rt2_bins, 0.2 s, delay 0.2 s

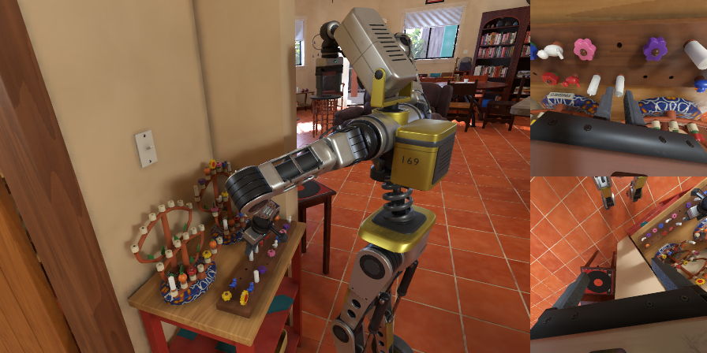R 327 -97 1329, 0 0 -100, 0 100 0, 110. L 335 347 832, 42 8 -91, -18 98 0, 20. Base. Camera -334 864 1456, 68 -62 -38, -69 -72 -6

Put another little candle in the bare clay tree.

0 128 128 128 128 128 128 0 129 128 125 128 128 128 208 128 128 128
